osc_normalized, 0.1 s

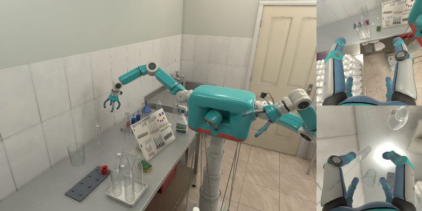R 215 -806 347, 3 -30 -95, 72 67 -19, 81, tips 0 -47 123, 47 0 123, 0 47 123, -48 0 123. L 459 227 576, 7 -74 -67, -85 -39 34, 126, tips 0 73 123, 73 0 123, 0 -73 123, -73 0 123. Base. Camera 1474 251 1041, -82 -42 -39, -46 89 1

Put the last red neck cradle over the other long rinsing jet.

[0.000, 0.000, 0.000, 0.000, 0.000, 0.000, -0.29, 0.000, 0.000, 0.000, 0.000, 0.000, 0.000, 0.000, 0.000, 0.000, 0.000, 0.000, 0.000, 0.000, 0.000, 0.000, 0.000, 0.000, 0.000, -1.00, 0.000, 0.000, 0.000, 0.000, 0.000, 0.000, 0.000, 0.000, 0.000, 0.000, 0.000, 0.000, 0.080, 0.000, 0.000]
